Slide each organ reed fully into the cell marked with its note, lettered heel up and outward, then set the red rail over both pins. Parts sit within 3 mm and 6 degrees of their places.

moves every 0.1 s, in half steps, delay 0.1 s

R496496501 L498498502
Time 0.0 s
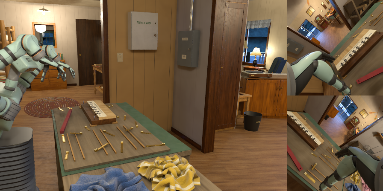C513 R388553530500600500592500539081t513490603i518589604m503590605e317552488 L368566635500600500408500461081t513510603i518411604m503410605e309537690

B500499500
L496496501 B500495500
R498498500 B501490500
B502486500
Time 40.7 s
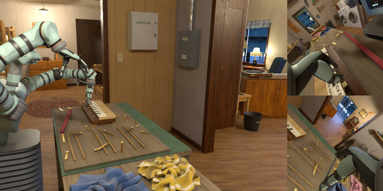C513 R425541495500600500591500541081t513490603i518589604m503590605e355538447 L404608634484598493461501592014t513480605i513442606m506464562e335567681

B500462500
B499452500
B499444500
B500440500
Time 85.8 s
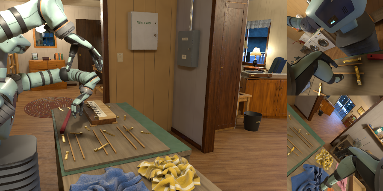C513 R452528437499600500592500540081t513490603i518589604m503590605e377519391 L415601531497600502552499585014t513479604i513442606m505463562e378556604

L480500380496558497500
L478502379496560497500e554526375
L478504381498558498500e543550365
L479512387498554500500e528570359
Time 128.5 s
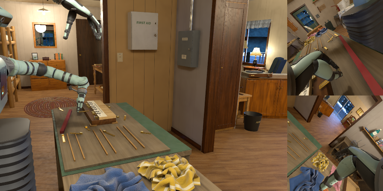C513 R451503437500600500592500540081t513490603i518589604m503590605e375491390 L392618613478597490460500591002t513472605i513451606m506463556e329552625

hold
hold
L498498498
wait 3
L504496501500502500500
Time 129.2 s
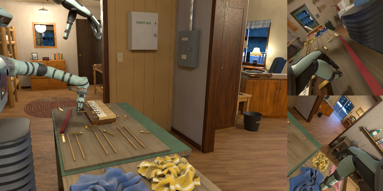C513 R451503437500600500592500540081t513490603i518589604m503590605e375491390 L392619613478597490460500591002t513472605i513451606m506463556e329552625

L510494503500504500500
L516494504500504500500
L519496507
L519498507500502500500e526516488
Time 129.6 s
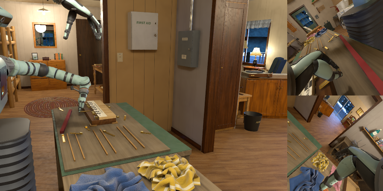C513 R451503437500600500592500540081t513490603i518589604m503590605e375491390 L395618614477597491462500592002t513472605i513451606m506463556e332553624

L517496507e522518489
L509498505
hold
L498496500
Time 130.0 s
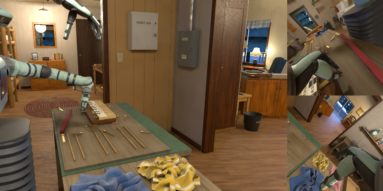C513 R452503437500600500592500540081t513490603i518589604m503590605e375491390 L398618615477597490462500593002t513472605i513451606m506463556e336555623

hold
L500496500
L511496506
L523498510e531520482
L534498513e544526474
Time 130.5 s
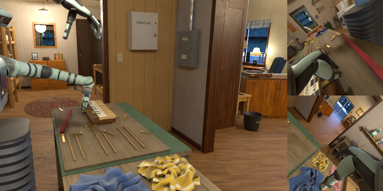C513 R451503437500600500592500540081t513490603i518589604m503590605e375491390 L400618616477597491462500593002t514472605i513451606m506463556e337556622

L538498516e555520468
L538498516e563514461
L536496516e567508456
L526498512e559502456
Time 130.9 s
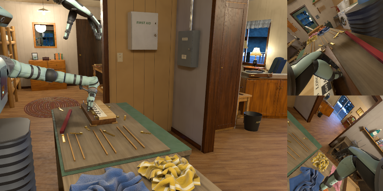C513 R452503437500600500592500540081t513490603i518589604m503590605e375491390 L409618620477597490462501593002t514472605i513451606m506463556e349560615

L515498506e544498466
Le523496481
hold
hold
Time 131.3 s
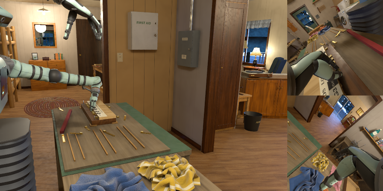C513 R452503437500600500592500540081t513490603i518589604m503590605e375491390 L412618621477597491462500593002t514472605i513451606m506463556e358560609

hold
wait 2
L498496498
hold
L496496497
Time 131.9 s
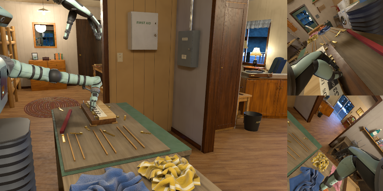C513 R452503437500600500592500540081t513490603i518589604m503590605e375491390 L412618621477597491462500593002t514472605i513452606m506463556e358560609

hold
hold
Lt500495498i501505498
L498496500t500498500i500502500
Lt500501500i500499500
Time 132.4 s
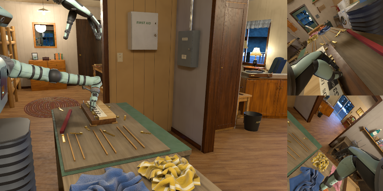C513 R451503437500600500592500540081t513490603i518589604m503590605e375491390 L412618621477597491462500593002t514472605i513451606m506463556e358560609

L498496498i500499500
Lt500502500i500498500
Lt500502500i500497500
L494496497t500506500i499493500m500500501
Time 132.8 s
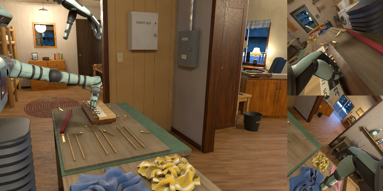C513 R452503437500600500592500540081t513490603i518589604m503590605e375491390 L413618621477597491462500593005t514474605i513450606m506463556e358560608

L491494495t500507500i500492499m500500502e482510509
L489486492500502498500t499505500i499494499e473512516
L489478482501508496500t500501499i500497499m500500502e471510520
L490470458503522492500t500499500e466510521
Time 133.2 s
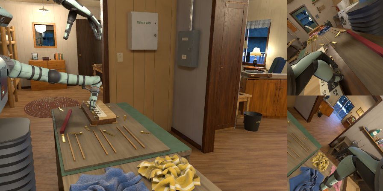C513 R452503437500600500592500540081t513490603i518589604m503590605e375491390 L412617620478597491463500593014t513480605i513443606m506463558e354562611

L494466434504538486500t500499500m499500502
L496470410503552482500
L496476396499562480500m500500502
L499484391497566477500m500500502
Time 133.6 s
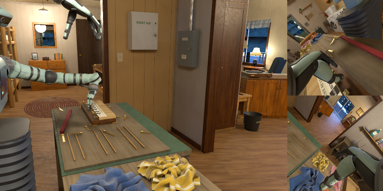C513 R451503437500600500592500540081t513490603i518589604m503590605e375491390 L411611605488599500495499600014t513479605i513442605m505463560e347564615

L499492389493568477500
L498500392491568478500m500500502
L498508394489566478500
L500522397487564480500
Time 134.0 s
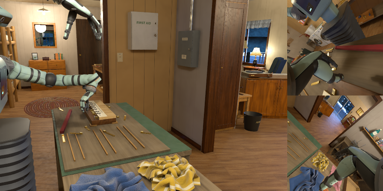C513 R452503437500600500592500540081t513490603i518589604m503590605e375490390 L411610584503600499538500592014t513479605i513442605m505463561e350568611

L500536405486562484500
L500542421486552488500
L499538441489538490500
L497522467493520495500
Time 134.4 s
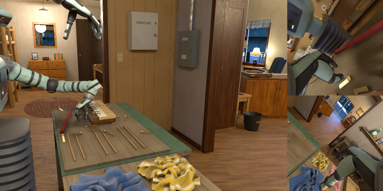C513 R452503437500600500592500540081t513490603i518589604m503590605e375490390 L412617563512598486575500566014t513479605i513442605m505463562e357576601

hold
hold
L498498502
L499498504t500498500i500502500
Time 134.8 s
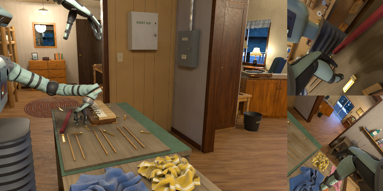C513 R452503437500600500592500540081t513490603i518589604m503590605e375491390 L412620558513597482581501559014t513479605i513442605m505463562e358578598

L505502517500500498500t500496499i500503499
L514508530500502498500t500493499i500505499m500500497
L515516533t500499500i500501500m499500500
L512520528502502500500t500496499i500503500m500500499
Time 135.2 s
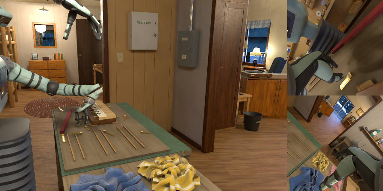C513 R452503437500600500592500540081t513490603i518589604m503590605e375491390 L414621562513597481581500558009t513476604i513444605m505463562e359578598

L505520517t499503501i499499501m500500502
L499516506
L498508502i500499500m500500501
Lt500501500
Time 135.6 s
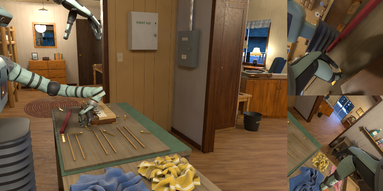C513 R452503437500600500592500540081t513490603i518589604m503590605e375491390 L416626566513597482582500558009t513476605i512445605m505464562e360578596

hold
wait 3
L496498501
L497498504
hold
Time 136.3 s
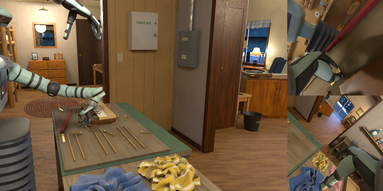C513 R452503437500600500592500540081t513490603i518589604m503590605e375491390 L416627566513598482582500558010t513477605i513445605m505464562e360578596

hold
hold
L496500499t500494500i500503501
L496502499
Li500504500
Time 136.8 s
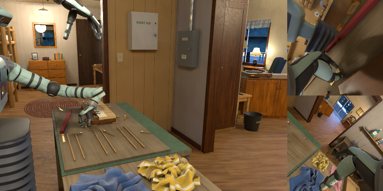C513 R452503437500600500592500540081t513490603i518589604m503590605e375491390 L416627566513598482582500558008t513475605i513445606m505464562e360579596

Lt500494500i500507500
Lt500495500i501508500
L500498502t500495500
L500486502t500497499i501507498
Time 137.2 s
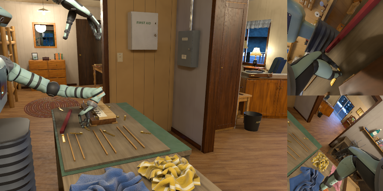C513 R451503437500600500592500540081t513490603i518589604m503590605e375490390 L416627566513598482582500558001t513470605i513448607m505464562e360579596

L500470502t500495498i501508497m500500498
L498454502500498500500i501506497m500500497
L495442503500492500500t501494498
L490434513500478500500i501504498m500500497
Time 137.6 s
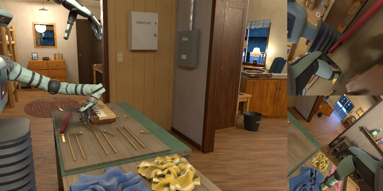C513 R452503437499600500592500540081t513490603i518589604m503590605e375491390 L416620566513598483581500559001t512471605i513450606m505463560e360576598

L489434521500462500500
L488444528500446502500
L485458534500436502500
L484476536500434502500
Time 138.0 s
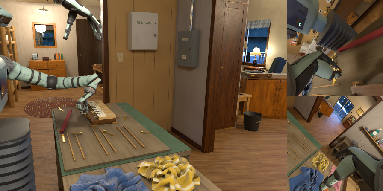C513 R452503437500600500592500540081t513490603i518589604m503590605e375491390 L414606572518598490552499586001t513470605i513449605m505463558e350571610

L484490536499432504500
L484498536499432504500
L487506534500432502500
L487518534500432502500e435526512
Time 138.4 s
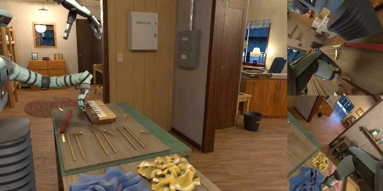C513 R451503437500600500592500540081t513490603i518589604m503590605e375491390 L411606579519598499509500600001t513470605i513449605m505463558e340572615

L487530534500436502500
L488540526500448502500
L489542519500462502500
L491536509500480500500
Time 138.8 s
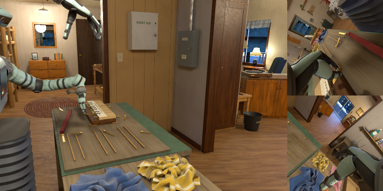C513 R451503437500600500592500540081t513490603i518589604m503590605e375491390 L409615587515599506462500593001t513470605i513449605m505463558e325579616

L494524501500494500500
L496512499
L498502500500500500500
hold
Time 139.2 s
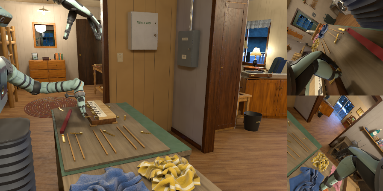C513 R452503437500600500592500540081t513490603i518589604m503590605e375491390 L408618587515599507460500591001t513470605i513449605m505463558e323581616

hold
L502496502
L507496505500502500500
L515496508
L519496511500502500500
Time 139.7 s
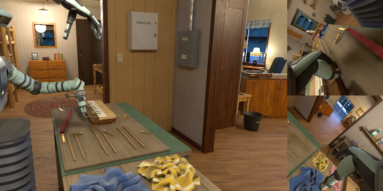C513 R451503437500600500592500540081t513490603i518589604m503590605e375491390 L409618588515599507460500592001t513470605i513449605m505463558e324581615

L519496509
L517496507
L507498505
hold
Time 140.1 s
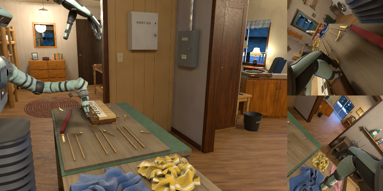C513 R452503437500600500592500540081t513490603i518589604m503590605e375491390 L414618590515599506461500592001t513470605i513449605m505463558e329580615

L498496500500500498500
hold
L500498500
L511498506
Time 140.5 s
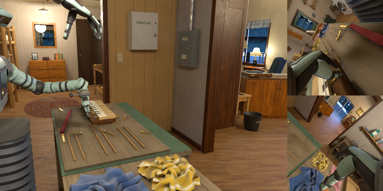C513 R451503437500600500592500540081t513490603i518589604m503590605e375491390 L414618590516599506461500592001t513470605i513449605m505463558e328580615

L524498512
L534498515
L536496516
L529496510
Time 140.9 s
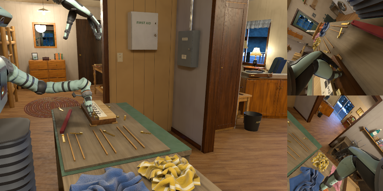C513 R452503437500600500592500540081t513490603i518589604m503590605e375491390 L420618593515599506461500592001t513470605i513449605m505463558e335579613

L517498509
L508498503
hold
L498496500
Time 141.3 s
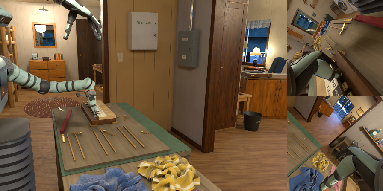C513 R452503437500600500592500540081t513490603i518589604m503590605e375491390 L424618594515599506461500592001t513470605i513450605m505463558e338579612

hold
Lt501496499i500504500m500500499
Lt500499500i500501500m500500499
L500498500t500501500i500499500m500500501
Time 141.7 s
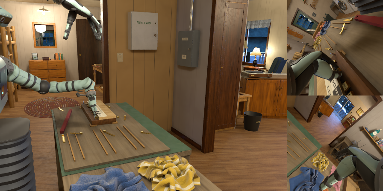C513 R451503437500600500592500540081t513490603i518589604m503590605e375491390 L424618594516599506461500592001t513470605i513449606m505463558e338579612

Lt500501500i500499499m500500501
L500496500t500502500i500498500
Lt500502500i500497500
Lt500507500i500494500
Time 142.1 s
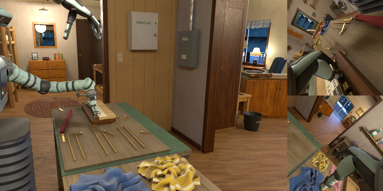C513 R451503437500600500592500540081t513490603i518589604m503590605e375491390 L424618594516599506461500592004t513472605i513448605m505463558e338579612

L494496499m500500502
L490494497
L491486493m500500503
L490476486499500504500t500501499
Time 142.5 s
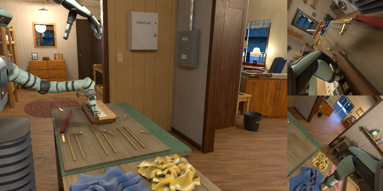C513 R452503437500600500592500540081t513490603i518589604m503590605e375491390 L423618594516599506461500592012t513478605i513443605m505463560e338579612

L493460465497498508500m500500502
L499448441494496511500
L501452415491494519500
L502466395488492523500
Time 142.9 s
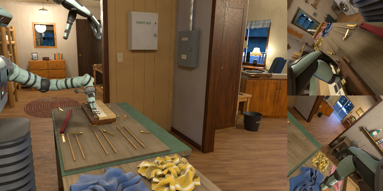C513 R451503437500600500592500540081t513490603i518589604m503590605e375491390 L422610586510599505460500591013t513479604i513442605m505464562e339575613

L505484387488492524500
L505502385486492524500
L502528393487492520500e541526454
L502548407489494519500e532538448
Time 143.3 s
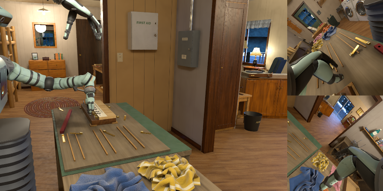C513 R452503437500600500592500540081t513490603i518589604m503590605e375491390 L423607562492600496454500589014t513479604i513442605m505464562e350573608

L500556431492496515500
L499550453495496509500
L497528477
L497508495498500500500
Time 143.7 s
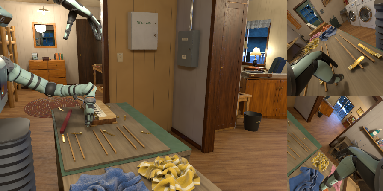C513 R452503437500600500592500540081t513490603i518589604m503590605e375491390 L423619545480598490451499587014t513479604i513442605m505464562e355581599

hold
L498496502
hold
hold
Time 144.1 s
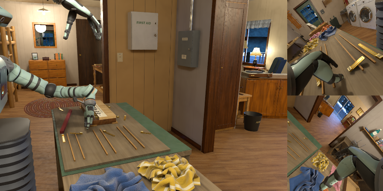C513 R451503437500600500592500540081t513490603i518589604m503590605e375491390 L423620545480597489451500587014t513479604i513442605m505464562e355582598

L483502493t500499500i500502500
L470510487t500496499i500505499m500500498
L466516485t500499500i500501500m499500500
L472520488t500496499i500504499m500500499
